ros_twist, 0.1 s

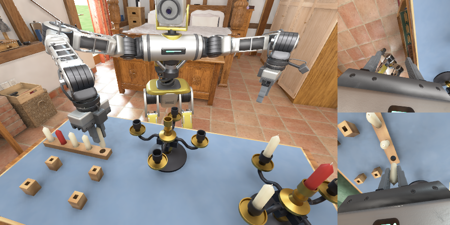R 486 -299 113, 0 0 -100, -87 50 1, 18. L 370 340 166, 0 0 -100, 66 -75 0, 67. Base. Camera 889 -120 488, -80 10 -59, 12 99 1

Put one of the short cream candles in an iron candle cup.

right_twist: {linear: {x: 0.107, y: 0.159, z: 0.120}, angular: {x: 0.00, y: 0.00, z: 0.00}}
right_gripper: {position: 0.000}
left_twist: {linear: {x: 0.000, y: 0.000, z: 0.000}, angular: {x: 0.00, y: 0.00, z: 0.00}}
left_gripper: {position: 0.067}
cmd_vel: {linear: {x: 0.000, y: 0.000}, angular: {z: 0.00}}
